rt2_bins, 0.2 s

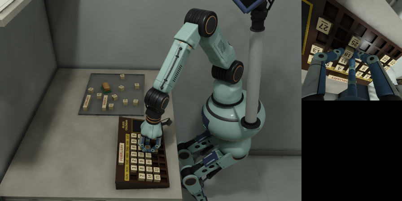R 373 334 61, 12 6 -99, 1 100 7, 18, tips 0 -30 148, 9 6 147, -9 6 148. Base. Camera 443 1186 960, -7 -80 -60, -100 7 2

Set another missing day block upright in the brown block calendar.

0 126 129 126 124 118 127 250 128 128 128 128 128 128 128 128 128 128 128 128
